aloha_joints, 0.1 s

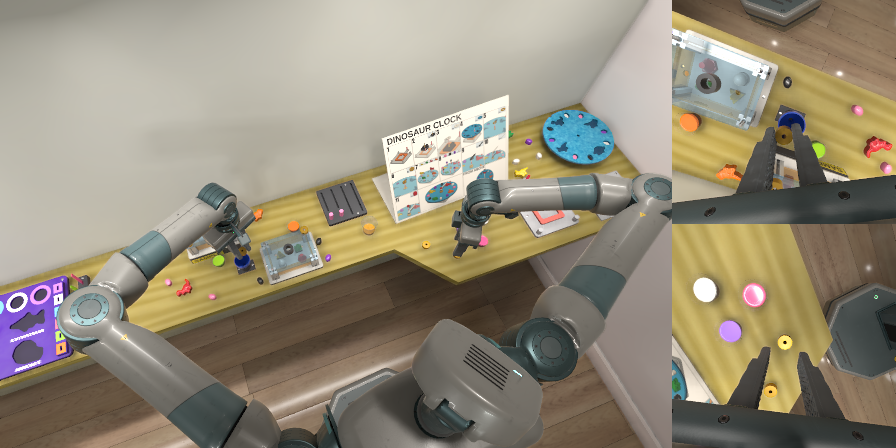R joints 97 72 -104 136 -94 83 10, 409 -350 929, -1 0 -100, -81 58 0, 38. L joints 106 37 -113 98 -79 75 83, 627 216 962, -1 0 -100, -44 90 1, 22. Torso joints 705. Base. Camera 61 143 2041, 44 -16 -88, -40 -92 -3
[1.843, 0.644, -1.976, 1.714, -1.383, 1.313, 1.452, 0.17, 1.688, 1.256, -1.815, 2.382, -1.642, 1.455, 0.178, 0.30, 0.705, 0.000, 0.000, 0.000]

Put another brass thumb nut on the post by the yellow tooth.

[1.834, 0.528, -1.969, 1.652, -1.359, 1.293, 1.689, 0.00, 1.688, 1.257, -1.815, 2.382, -1.641, 1.455, 0.178, 0.30, 0.705, 0.000, 0.000, 0.000]
